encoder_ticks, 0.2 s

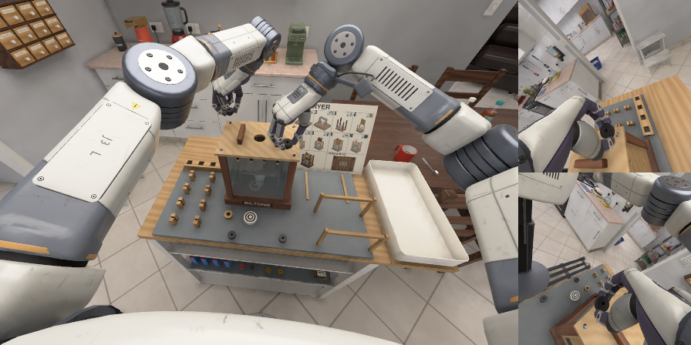R joints 84 25 -69 83 114 -88 -56, 517 -24 360, 0 1 -100, -44 90 1, 20, tips 15 29 124, 24 63 125, 6 64 125, -10 43 56, -22 42 51. L joints 102 -3 -120 28 95 -113 132, 675 164 344, 0 0 -100, 34 -94 0, 20, tips 15 -29 124, 23 -64 125, 7 -64 125, -10 -43 56, -22 -42 51. Torso joints 863. Base. Head 6 50. Camera 127 8 691, 64 7 -76, 11 -99 0
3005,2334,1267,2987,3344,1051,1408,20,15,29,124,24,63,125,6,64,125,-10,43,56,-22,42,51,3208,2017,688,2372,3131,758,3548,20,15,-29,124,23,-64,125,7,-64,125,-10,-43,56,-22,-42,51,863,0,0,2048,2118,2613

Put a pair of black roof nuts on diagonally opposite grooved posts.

3012,2298,1269,2876,3364,942,1239,5,17,48,118,22,53,122,5,53,121,-10,43,55,-21,41,51,3210,2019,689,2377,3132,757,3550,5,18,-49,117,21,-52,121,6,-56,122,-10,-44,55,-22,-42,51,863,0,0,2048,2118,2613
